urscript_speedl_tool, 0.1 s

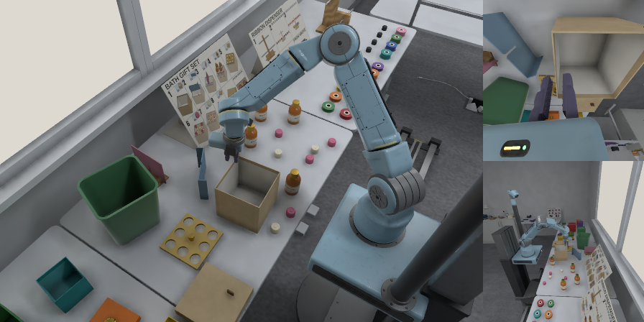R -17 891 771, 0 100 0, 97 0 -26, 18. Base. Camera 1093, 0 76 65, 100 -1 0

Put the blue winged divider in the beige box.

speedl(in_tool([0.093, -0.198, 0.061, 0.03, 0.02, -0.35]), a=5)
rq_move(191)
set_base([0.000, 0.000, 0.00])
